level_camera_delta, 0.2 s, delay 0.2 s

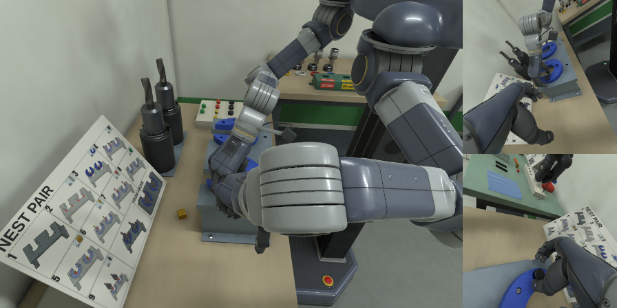R 13 486 445, 1 100 1, -67 1 -74, 40, tips 8 16 124, 24 71 125, 6 71 125, -10 40 66, -22 39 60. L 43 365 259, 0 100 0, 30 0 -96, 73, tips 14 -3 124, 24 -90 125, 6 -91 125, -10 -40 66, -21 -39 60. Base. Camera 656, 2 64 77, 100 -3 0

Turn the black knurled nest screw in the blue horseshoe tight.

R492499535500500501493t508506500i500500500m500500500r500500500l500500500 L501500499500500500500t500500500i500499500m500500500r500500500l500500500 B500501502
